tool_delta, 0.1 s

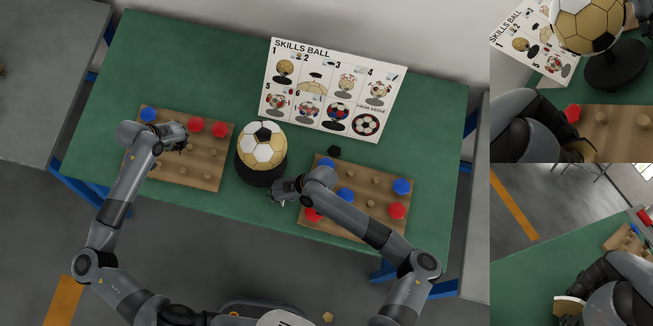R 119 1537 409, -1 99 11, -100 0 -4, 0, tips 17 41 121, 24 58 124, 6 57 123, -13 40 60. L -208 1406 538, -1 100 1, -84 -1 -54, 0, tips 17 -40 122, 24 -54 125, 6 -56 125, -14 -42 56. Base. Camera 2334, 0 95 33, 100 0 0

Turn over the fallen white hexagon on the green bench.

R500500500500500500499t500504499i500499499m500499499r500501498 L500500500500500500501t502490496i500506498m500502499r500500500 B500500500
